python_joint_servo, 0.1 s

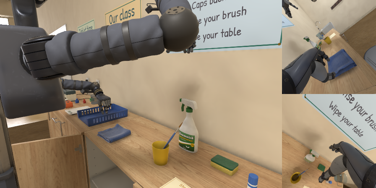R joints 102 49 -65 99 75 -97 46, 561 -240 1314, 0 0 -100, 100 0 0, 96, tips 15 -12 123, 21 106 124, 4 106 125, -13 107 122, -28 104 102. L joints 27 62 -40 90 122 -69 -88, 441 274 938, 0 -33 -95, -2 95 -33, 27, tips 15 -18 124, 15 -76 125, 6 -44 74, -10 -40 66, -22 -39 60. Torso joints 784. Camera -18 -729 1283, 60 78 -21, 79 -61 -2
right.servo_j([1.772, 0.855, -1.140, 1.732, 1.301, -1.698, 0.797])
right.gripper.move(0.096)
right.move_thumb(0.015, -0.012, 0.123)
right.move_index(0.021, 0.106, 0.124)
right.move_middle(0.004, 0.106, 0.125)
right.move_ring(-0.013, 0.107, 0.122)
right.move_little(-0.028, 0.104, 0.102)
left.servo_j([0.463, 1.084, -0.700, 1.565, 2.131, -1.210, -1.532])
left.gripper.move(0.027)
left.move_thumb(0.015, -0.018, 0.124)
left.move_index(0.015, -0.076, 0.125)
left.move_middle(0.006, -0.044, 0.074)
left.move_ring(-0.010, -0.040, 0.066)
left.move_little(-0.022, -0.039, 0.060)
torso.move(0.784)

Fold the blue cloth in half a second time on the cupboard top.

left.servo_j([0.545, 1.148, -0.719, 1.667, 2.025, -1.229, -1.372])
left.move_middle(0.006, -0.043, 0.074)
left.move_little(-0.021, -0.039, 0.059)
